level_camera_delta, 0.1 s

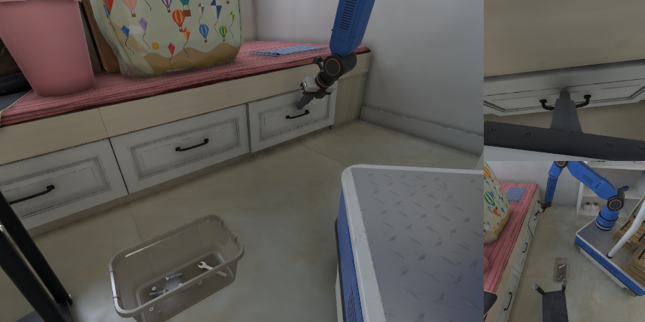R 229 363 1109, -36 72 59, 92 18 35, 0. Camera 557, -4 49 87, 100 8 0

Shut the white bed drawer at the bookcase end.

R494499512501500500500
